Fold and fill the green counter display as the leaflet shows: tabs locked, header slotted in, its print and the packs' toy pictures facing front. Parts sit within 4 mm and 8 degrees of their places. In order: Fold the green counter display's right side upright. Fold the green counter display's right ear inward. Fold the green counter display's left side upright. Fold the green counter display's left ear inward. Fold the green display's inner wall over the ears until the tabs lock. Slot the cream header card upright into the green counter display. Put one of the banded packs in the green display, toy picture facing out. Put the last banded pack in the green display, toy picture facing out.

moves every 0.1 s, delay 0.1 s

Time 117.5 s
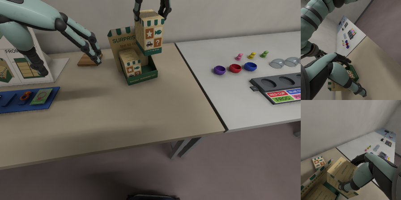C553 R500526343472591532590513542057t513505604i517575605m503575605e545493267 L464529291496599514407501462080t512507604i517414605m503414605e383511248 E503529

R496505509500500499500
R492512518500500498500
R492516515499500498500
R495516508
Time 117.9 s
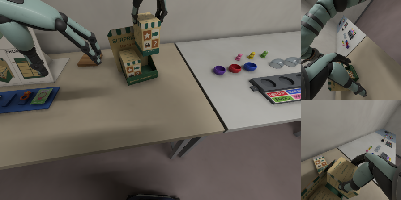C553 R497530348474591531590511542057t513505604i517575605m503575605e540498269 L464529291496599514407501462080t512507604i517414605m503414605e383511248 E503529

R497514502
R497512499
R497511498
R498512498
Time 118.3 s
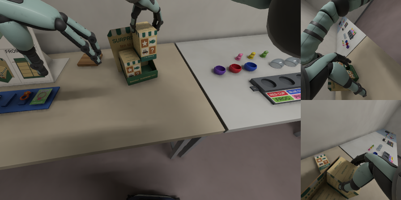C553 R495536350474592531590511542057t513505604i517575605m503575605e537503271 L464529291496599514407501462080t512507604i517414605m503414605e383511248 E503529

R500513499
R501513499
R502514499
R502515500
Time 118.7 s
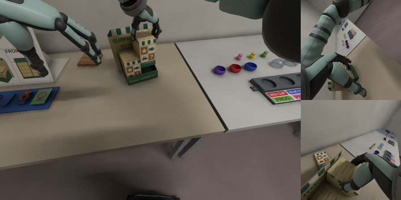C553 R495543350474592531590511542057t513505604i517575605m503575605e538504273 L464529291496599514407501462080t512507604i517414605m503414605e383511248 E503529

R502514500
R503513500
R503511499
R502510499
